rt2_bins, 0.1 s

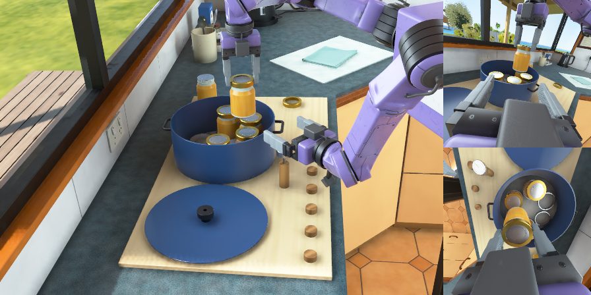R 473 -310 254, 0 0 -100, 98 -20 0, 62. L 431 -126 187, 31 -95 0, -95 -31 0, 94. Base. Camera 876 905 817, -23 -83 -51, -95 30 -6

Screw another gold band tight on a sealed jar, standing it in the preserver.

0 125 144 128 128 128 170 118 128 128 128 128 128 128 0 128 128 128
